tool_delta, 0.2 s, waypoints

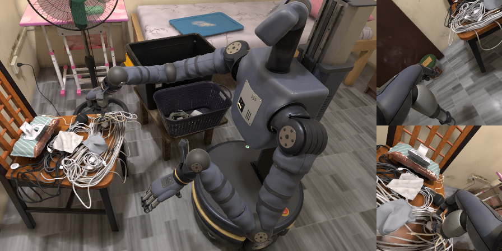R -329 740 828, 0 100 0, -96 0 29, 7, tips 15 31 125, 16 63 125, 6 44 74, -10 41 66, -21 39 59. L -39 802 472, 0 100 0, 97 0 26, 96, tips 15 12 123, 21 -106 124, 4 -106 125, -13 -107 122, -28 -104 102. Camera 1317, 4 69 72, 100 -6 0

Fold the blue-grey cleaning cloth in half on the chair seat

R486486493493501493521t500483500i499517500m500500500r500500500l500500500 L500500500
